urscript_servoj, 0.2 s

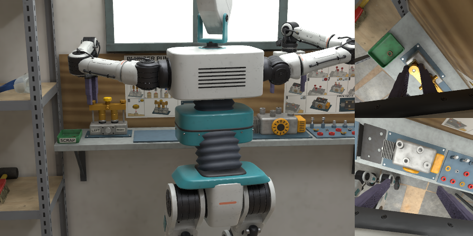R joints 13 100 8 122 -70 102 -147, 311 -401 221, 0 0 -100, 0 -100 0, 128. L joints 95 53 -86 65 -90 99 -117, 545 433 158, 0 0 -100, 77 -64 0, 27. Torso joints 327. Base. Camera -1679 457 631, 95 -18 -25, -19 -98 -1
servoj([0.2259, 1.7484, 0.1313, 2.1229, -1.2278, 1.7778, -2.5623]) # right
rq_move(0) # right
servoj([1.6648, 0.9240, -1.5040, 1.1379, -1.5795, 1.7266, -2.0444]) # left
rq_move(201) # left
set_torso([0.327])
set_base([0.000, 0.000, 0.0000])

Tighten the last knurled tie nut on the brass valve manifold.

servoj([1.6601, 0.9246, -1.4953, 1.1406, -1.5853, 1.7293, -2.5052]) # left
rq_move(211) # left
set_base([0.000, 0.000, -0.0001])
